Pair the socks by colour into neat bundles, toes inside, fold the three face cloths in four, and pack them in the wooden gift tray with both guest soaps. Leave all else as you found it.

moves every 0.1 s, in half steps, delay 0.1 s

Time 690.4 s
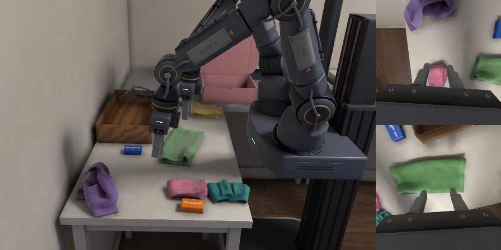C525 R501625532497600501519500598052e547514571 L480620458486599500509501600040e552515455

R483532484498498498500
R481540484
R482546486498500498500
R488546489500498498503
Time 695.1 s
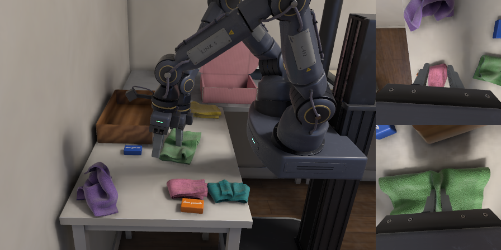C525 R495650528500600500518500598010e530529559 L480620458486599500509501600040e552515455

R504506501500500500495
hold
R502504502
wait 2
R504498501
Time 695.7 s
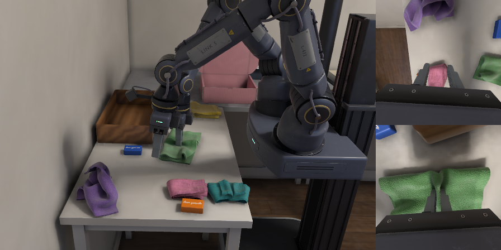C525 R495650528500600500518500598009e530529559 L480620458486599500509501600040e552515455

R504490501
R502474500
R502456502
R502442500
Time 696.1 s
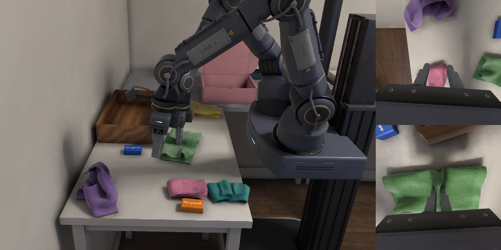C525 R495647528500600500518500598008e532528560 L480620458486599500509501600040e552515455

R504436501
R504432503498502500500
R505434505498504500500
R510436512500512498500
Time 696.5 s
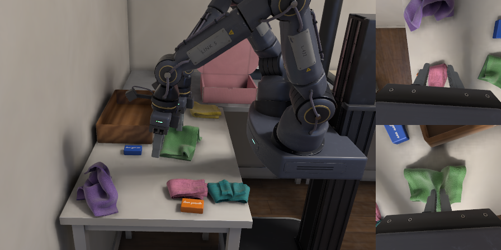C525 R495634528500600499519501598008e537521565 L480620458486599500509501600040e552515455

R519438518501522496500
R526444524502530492500
R529452526502534492500
R531464531502536492500
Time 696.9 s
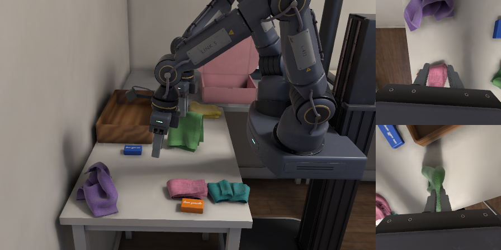C525 R499622531503600500534499594008e545515570 L480620458486599500509501600040e552515455

R534474533502536492500
R538484536504536493500
R540492537504536493500
R542496537504536493500
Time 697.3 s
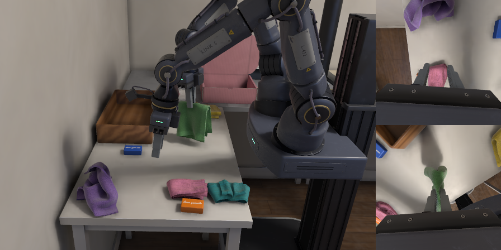C525 R506617538508600500557495582008e551511575 L480620458486599500509501600040e552515455

R543496537504534493500
R547496540506534491500
R547496542506534491500
R549498542506534491500
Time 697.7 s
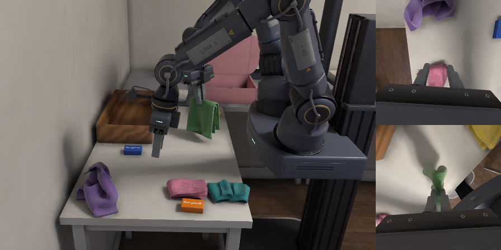C525 R515616546514599500575489565008e556508579 L480620458486599500509501600040e552515455

R551498541506534491500
R555498540506534491500
R557498540506534489500
R558498538506532489500
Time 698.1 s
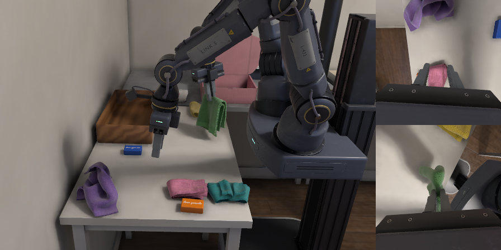C525 R526616555520598500588482544008e563506584 L480620458486599500509501600040e552515455

R558498536508530489500
R563500533509528487500
R565502531509528485500
R565504529509526485500
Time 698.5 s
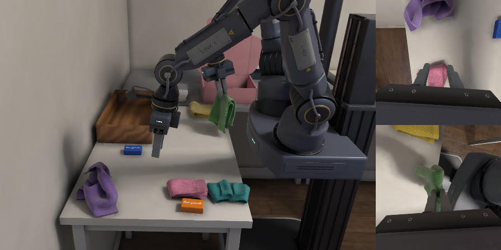C525 R538616562529596500593472523008e569505590 L480620458486599500509501600040e552515455

R564506527509524487500
R558506524509522487500
R553506521507518487500
R538504514506512491500
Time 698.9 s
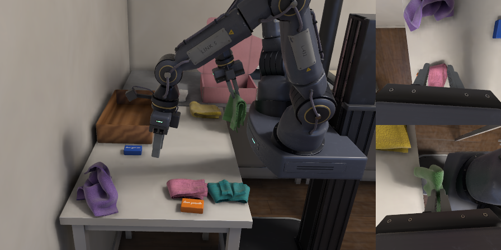C525 R550618567537593500593463505008e573505594 L480620458486599500509501600040e552515455

R523502509503508495500
R511500504
R506498501500502498500
hold
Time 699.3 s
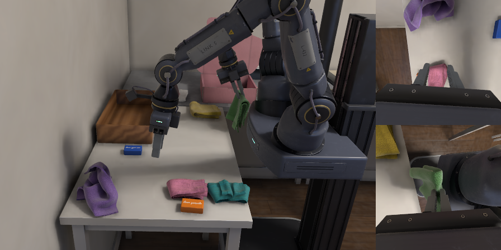C525 R554618569540591500591460501008e574505595 L480620458486599500509501600040e552515455

hold
hold
hold
hold
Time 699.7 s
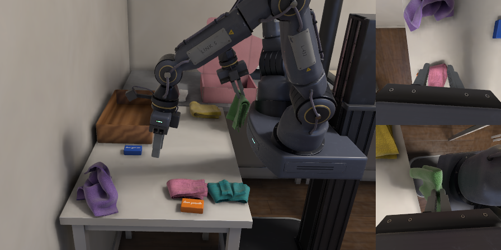C525 R554618569541591500591459500008e574505595 L480620458486599500509501600040e552515455

hold
hold
hold
hold
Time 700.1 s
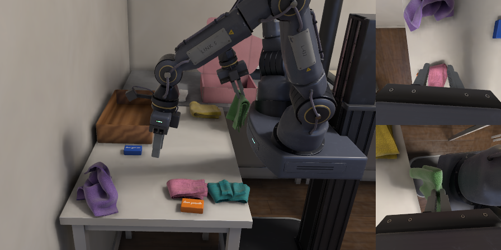C525 R554618569541591500591459501008e574505595 L480620458486599500509501600040e552515455

R502502500501502496500
R502504500500502492500
R502508500501500484500
R502512500500500478500
R502518500500500471500
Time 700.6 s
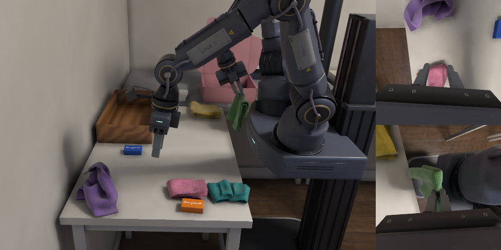C525 R554619569544590500590456500007e570505592 L480620458486599500509501600040e552515455

R500524500500500469500
R500530500500500467500
R498536500500500471500 L502498500
R498538502499500475500
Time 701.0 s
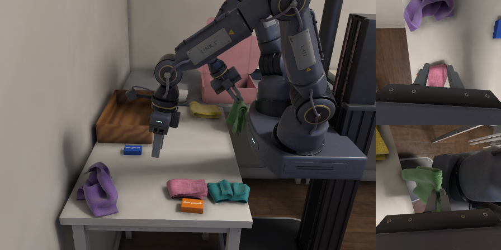C525 R554624568563577500577437500007e553510581 L480620458486599500509501600040e552515455

R498538502500500482500
R496542501500500488500
R494544501
R494542501
